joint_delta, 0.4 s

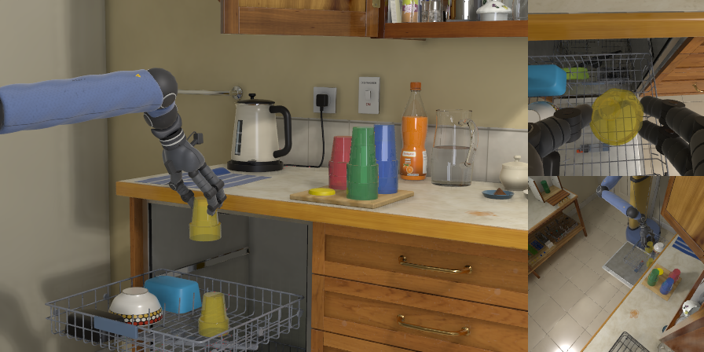R joints -24 46 24 112 -63 -35 161, 558 -624 346, 51 2 -86, 5 -100 0, 50, tips 0 -37 176, 15 36 178, -15 36 178. Torso joints 915. Base. Camera -793 -2106 694, 72 68 -14, 69 -73 1

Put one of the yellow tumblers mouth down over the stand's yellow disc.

R567580504454425568536485t500510498i500492499m500492499 B500500500
